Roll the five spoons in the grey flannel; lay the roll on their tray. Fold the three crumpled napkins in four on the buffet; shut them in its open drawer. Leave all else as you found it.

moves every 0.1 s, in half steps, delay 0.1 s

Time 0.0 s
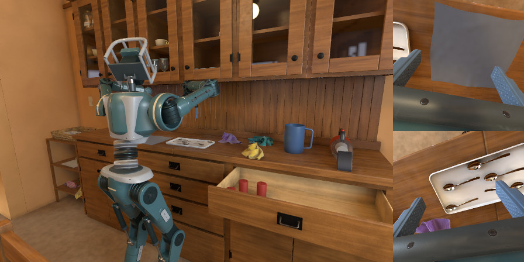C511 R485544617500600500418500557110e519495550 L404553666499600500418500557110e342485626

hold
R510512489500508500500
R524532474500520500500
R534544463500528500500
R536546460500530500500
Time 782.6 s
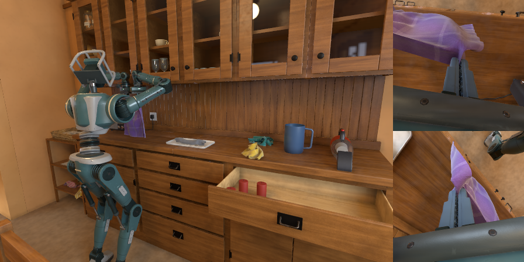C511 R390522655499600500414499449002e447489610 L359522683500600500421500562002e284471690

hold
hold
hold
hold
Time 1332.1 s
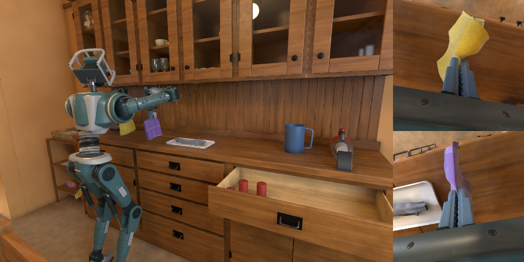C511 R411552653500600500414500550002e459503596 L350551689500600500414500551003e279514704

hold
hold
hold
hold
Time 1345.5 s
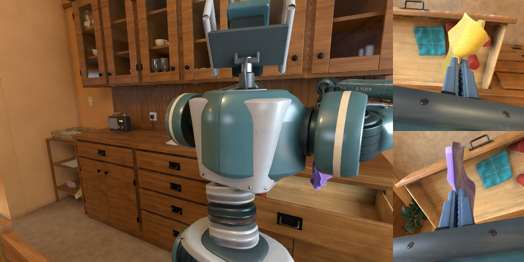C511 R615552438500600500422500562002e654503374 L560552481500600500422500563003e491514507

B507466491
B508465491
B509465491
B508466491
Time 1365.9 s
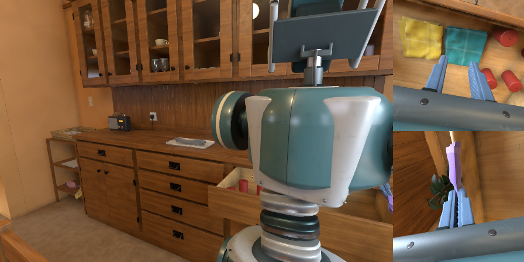C511 R681603441538590479422544545002e672526383 L599584467500600500413500549033e528526492

R469532518
R471536517
R474538516
R475542514501500503500
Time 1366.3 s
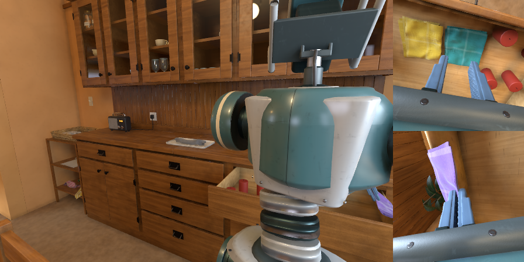C511 R674610445539589478423545545002e667531389 L599584467500600500413500549033e528526492

R476542512503500504500 L498500499
R476542512
R475542514501500503500
R475542514504500506500
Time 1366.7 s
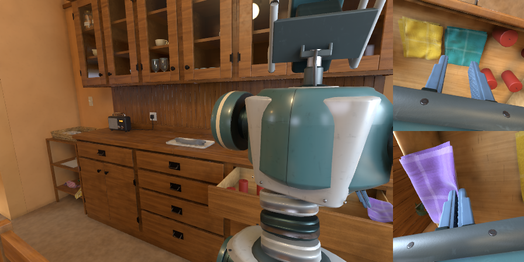C511 R669619448538590479422543545002e661537393 L599584467500600500413500549033e528526493

R477542515504500509500
R480538512504500509500
R481534511505498507500
R487526507504500506500
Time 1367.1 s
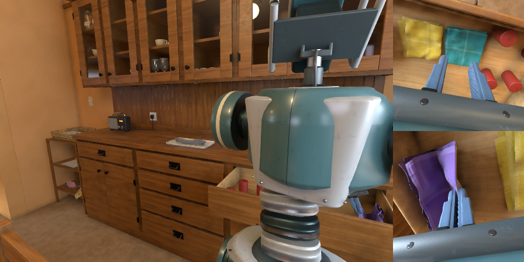C511 R664628451533593481420538546002e656543395 L599584467500600500413500549033e528526492

R491516504503500504500
hold
hold
hold
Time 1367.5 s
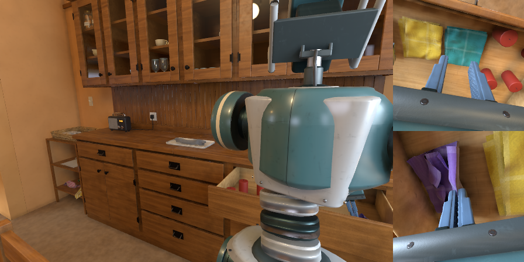C511 R661632452530594483418534547002e655545395 L599584467500600500413500549033e528526492

hold
R503496499501500503500
R505490498
R509482496501500503500
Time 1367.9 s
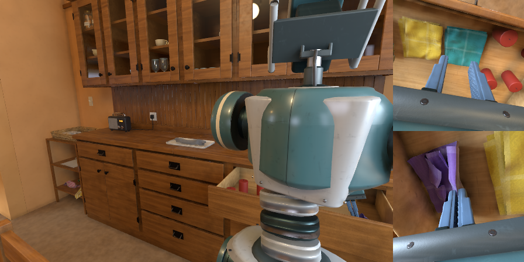C511 R662631452529594484418533547002e656545395 L599584467500600500413500549033e528526492

R511476492502500505500
R513472491504500506500
R515470492504500506500
R513468491503500508500
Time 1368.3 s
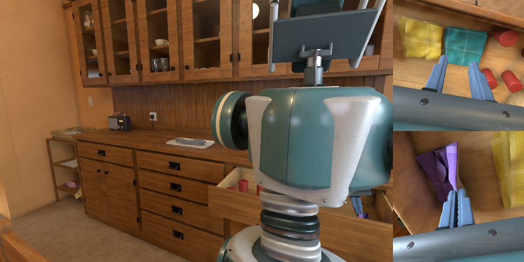C511 R664626450526596486417529547002e661542392 L599584467500600500413500549033e528526492

R515468492504500509500
R515470492506500510500
R516470490505500512500
R516468490505500512500
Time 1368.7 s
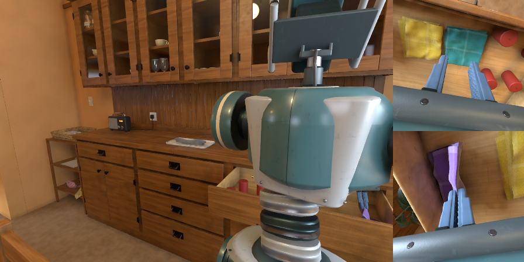C511 R668619448519598490415522548002e667538386 L599584467500600500413500549033e528526493

R515470492505500512500
R513470493507500513500
R513468493509500513500
R510468494508500515500
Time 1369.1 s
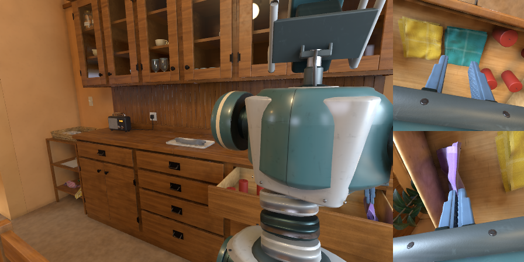C511 R671612446510599495414511549002e673534380 L599584467500600500413500549033e528526493

R508472497508500515500
R505480498505500512500
R504486497504500506500
hold
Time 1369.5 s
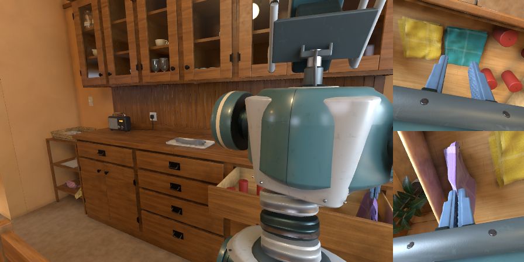C511 R672607446500600500413501549002e677532374 L599584467500600500413500549033e528526493

hold
hold
hold
hold
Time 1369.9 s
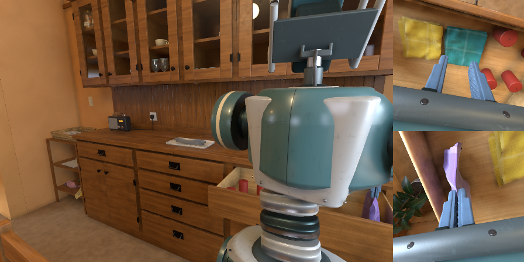C511 R672607446500600500413500549002e677532373 L599584467500600500413500549033e528526492

hold
hold
hold
hold
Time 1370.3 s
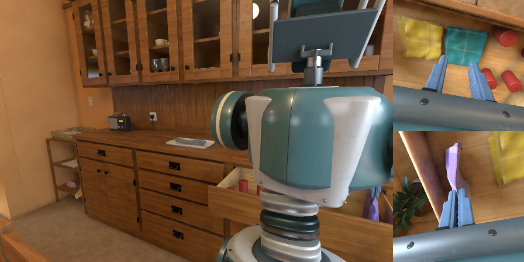C511 R672607446500600500413500550002e677532373 L599584467500600500413500549033e528526492

hold
hold
hold
hold
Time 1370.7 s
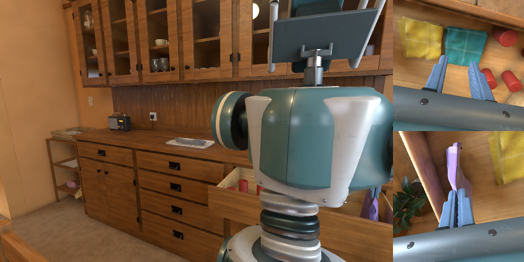C511 R672607446500600500413500550002e677532373 L599584467500600500413500549033e528526492

hold
hold
hold
hold
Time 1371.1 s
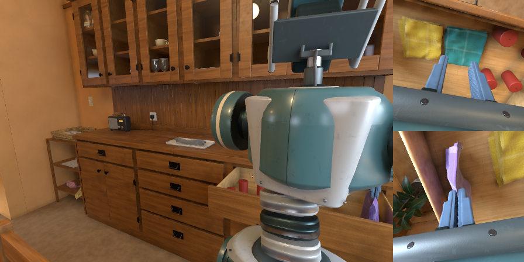C511 R672607446500600500413500549002e677532373 L599584467500600500413500549033e528526492

hold
R505500498498500499500
R513500493497500496500
R521500488496500491500
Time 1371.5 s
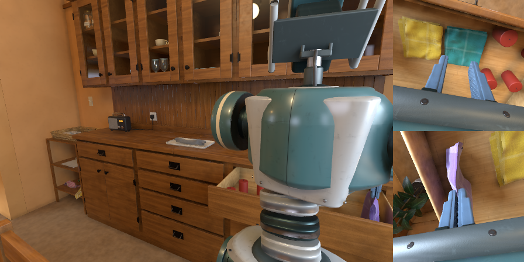C511 R673607445501600499413501550002e677532373 L599584467500600500413500549033e528526492

R529502483492500485500
R531502482489500481500
R529504483488500480500
R526506484486500475500
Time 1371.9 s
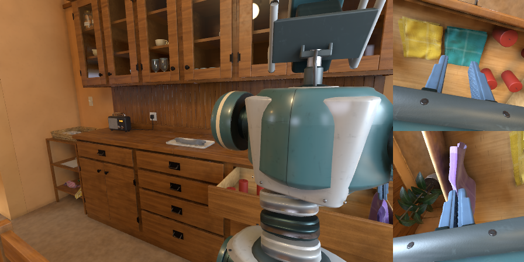C511 R679607442512599493414514549002e677531374 L599584467500600500413500549033e528526492

R520508488485500472500
R512510495485500472500
R500514500488500476500
R488514505489500481500
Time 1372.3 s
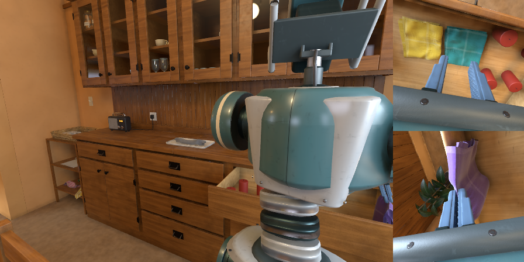C511 R683609440531593482419536546002e675530379 L599584467500600500413500549033e528526492

R481514511493500487500
R475510514496500494500
R470508516497500496500
R470506516
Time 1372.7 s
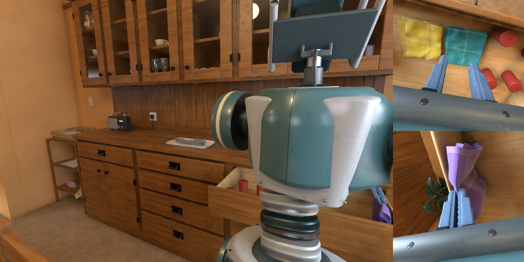C511 R678611442538590478422544544002e669532386 L599584467500600500413500549033e528526493

R470506516
R472510515
R471516517
R472518515
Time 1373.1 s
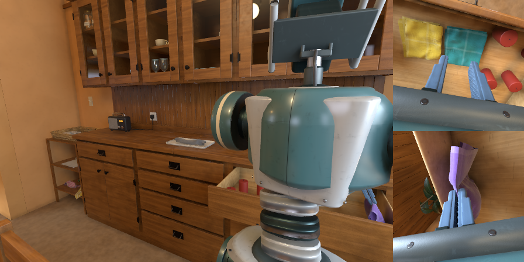C511 R672613446539589477422545544002e665534390 L599584467500600500413500549033e528526493

R472518515
R475520514
R478524513502500501500
R478526513503500504500
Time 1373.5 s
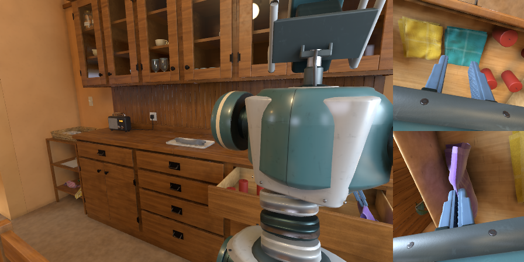C511 R666618449539589478422545544002e660537394 L599584467500600500413500549033e528526493

R479528512504500506500
R479528512504500506500
R479528512504500506500
R479530512504498509500
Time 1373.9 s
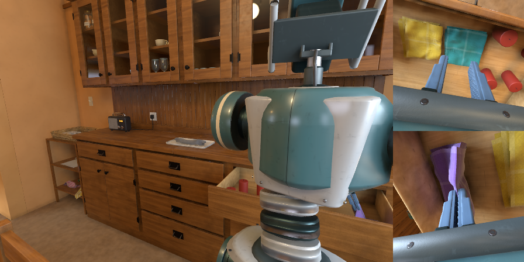C511 R661624451535591480421541545002e656541396 L599584467500600500413500549033e528526493

R481530511507500513500
R484532510509500513500
R486530511509500513500
R487524507506500510500
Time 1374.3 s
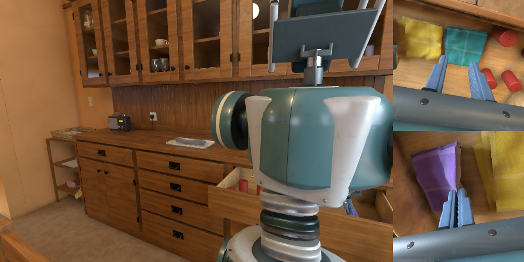C511 R657631454527595485417531547002e654545396 L599584467500600500413500549033e528526492

R494514504504500506500
R496506503503500504500
hold
hold
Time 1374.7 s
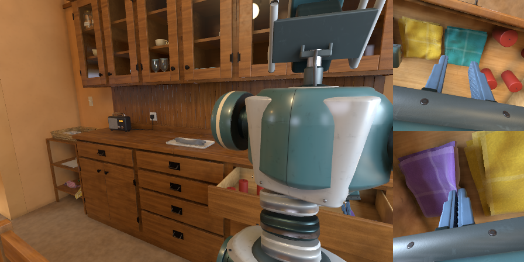C511 R656633455522597487416526548002e654547395 L599584467500600500413500549033e528526492

hold
R497504501501500503500
R495508502502500505500
R492516503504500509500
R490520506507500513500
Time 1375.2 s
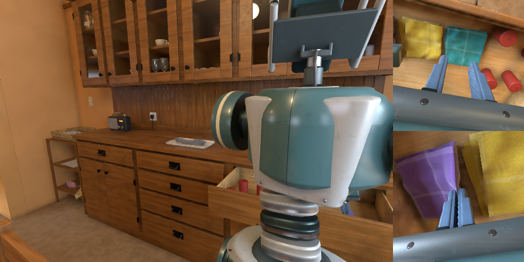C511 R655634455520597489415523548002e654547395 L599584467500600500413500549033e528526492

R487520507509500513500
R487520507507500513500
R488516505504498509500
R494510504504500506500
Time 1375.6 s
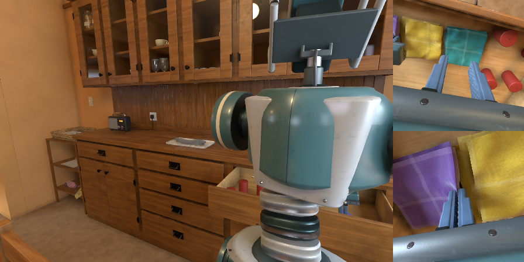C511 R653639456511599494414512549002e654550393 L599584467500600500413500549033e528526492

R496504503
hold
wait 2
R497500501501498503510
R495500502503498504515
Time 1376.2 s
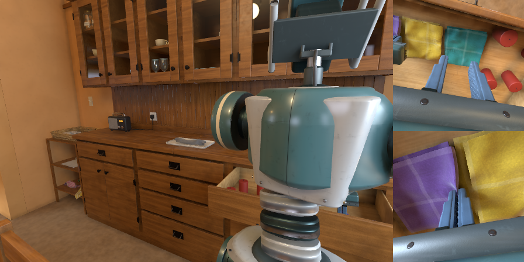C511 R652640457509599495414510549002e654551393 L599584467500600500413500549033e528526492

R494500504503500504500
R493500505501500503505
R490500506
R488498505
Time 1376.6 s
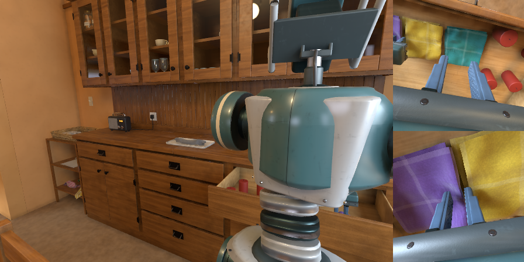C511 R651640458506600496413507549020e654551393 L599584467500600500413500549033e528526492

R487496507
R487494507
R490492506
R493488505
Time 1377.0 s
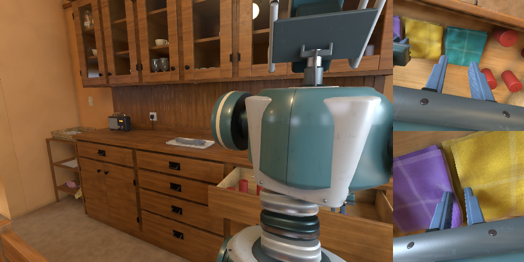C511 R648639459506600496413507549020e653551394 L599584467500600500413500549033e528526492

R494482504
R496478500
R498486499
R500494500
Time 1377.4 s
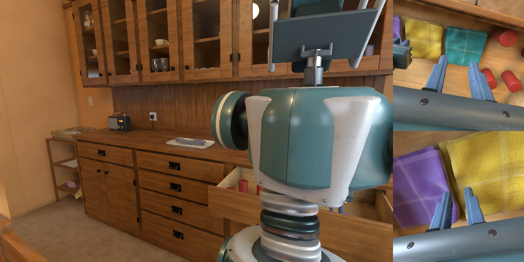C511 R647635460506600496413507549020e654549394 L599584467500600500413500549033e528526492

hold
hold
R500496500500500500510
R501488498501500503500
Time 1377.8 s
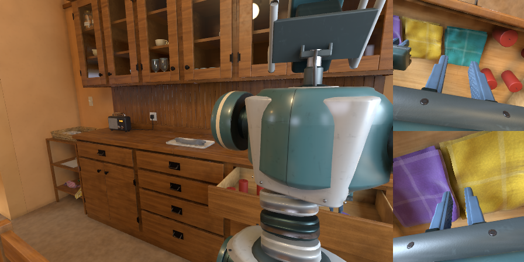C511 R647635460506600496413507549020e654549394 L599584467500600500413500549033e528526492

R504476496504502506500
R506466492505502507510
R509454487504500506500
R511448479502500505500
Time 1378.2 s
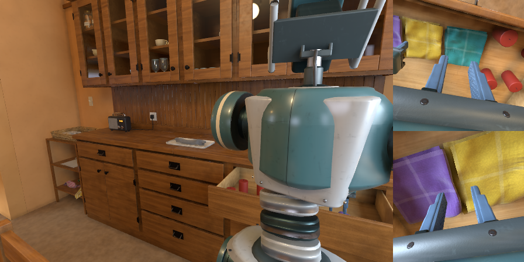C511 R647629459502600499413502550040e659546391 L599584467500600500413500549033e528526492

R514446471
R515444465
R515442465500500500500
R516444463500500500510
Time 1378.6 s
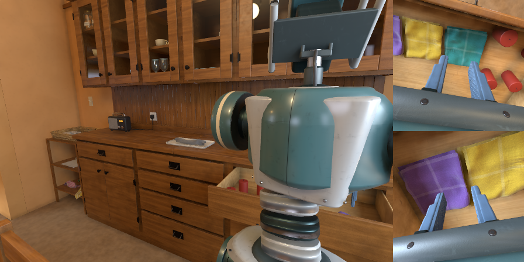C511 R650617452500600500413500550040e668540384 L599584467500600500413500549033e528526493

R515448461
R514448458
R511454456
R508462453
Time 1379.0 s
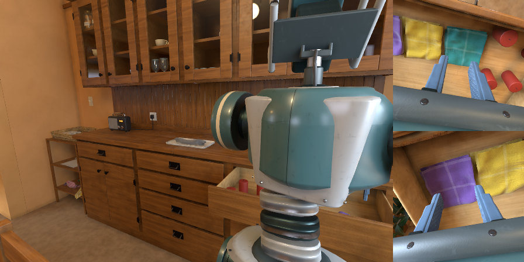C511 R654605443500600500413500550050e676533375 L599584467500600500413500549033e528526493

R505470458
R505476464
R505484478
R503490486
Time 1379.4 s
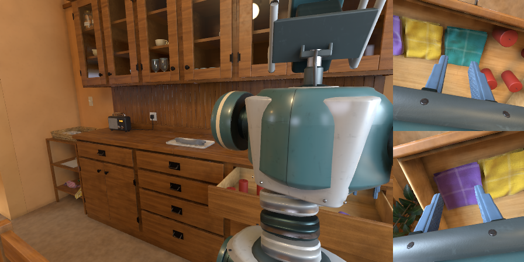C511 R655599435500600500413500550050e681529367 L599584467500600500413500549033e528526493

hold
hold
hold
R500500500
L500500500500500500487
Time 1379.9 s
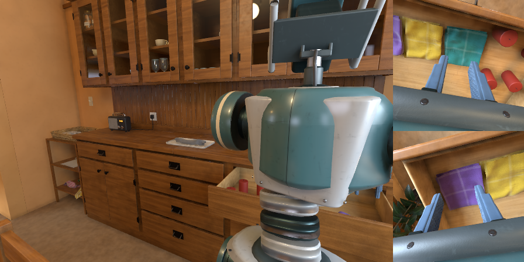C511 R655598434500600500413500550050e682528365 L599584467500600500413500549033e528526492

L497502496
L493506492503500499500
L488510485
L482512478503502499500
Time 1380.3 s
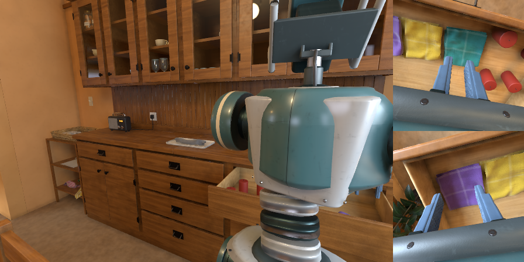C511 R655598434500600500413500550050e682528365 L598585466500600501413500549020e528526492

L477514470504500497500
L471518463504500497500
L469522460505500498500
L467524459506500496488e494506499
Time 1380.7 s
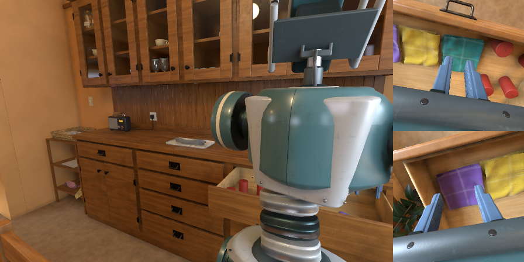C511 R655598434500600500413500550050e682528365 L592588459502600504413500549020e525528492

L469524460506500496500
L471526461506502496500
L473530460506500496500
L473534460509500496500
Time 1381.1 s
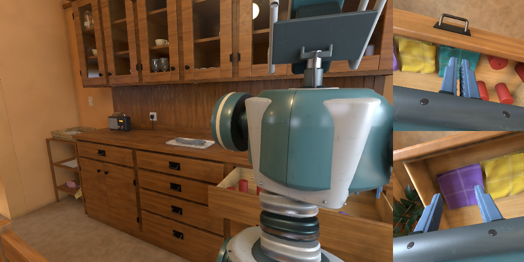C511 R655598434500600500413500550050e682529365 L586594450505599509413500550006e524531492

L474534462509500496500
L474534462509500496500
L478538469509500496500
L483540476509500496500
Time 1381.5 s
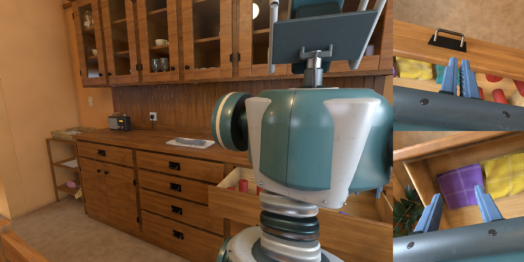C511 R655598434500600500413500550050e682529365 L580601442508598516413500549006e527538491

L487536482506500496500
L491532487506500496500
L495522493
L496514496503500499500
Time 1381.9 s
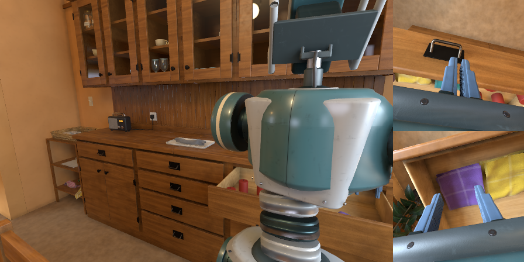C511 R655598434500600500413500550050e682529365 L577609438511597521413499549006e529545489

hold
hold
hold
L503504504501500498500
L505510507
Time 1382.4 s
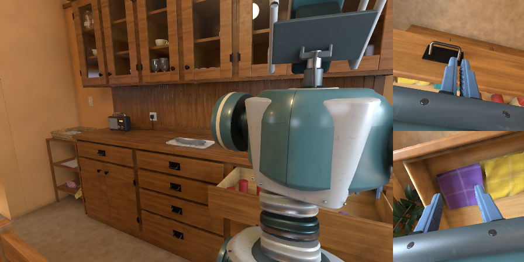C511 R655598434500600500413500550050e682529365 L577610438511597522413499549006e530546488

L509516509501500498500
L513522513e502498501
L516526517504500497500
L517526520504500496500
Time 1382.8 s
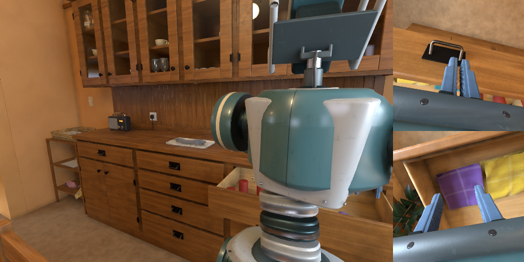C511 R655598434500600500413500550050e682529365 L579613440513597522413500549006e529547488

L517522520504500497500
L516518522505500498500
L514512516
L506508510501500498500
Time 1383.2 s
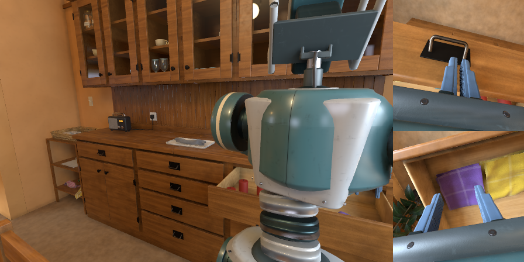C511 R655598434500600500413500550050e682529365 L583618444515595526413500549006e530548488

L503504504501500498500
hold
L500500500
hold
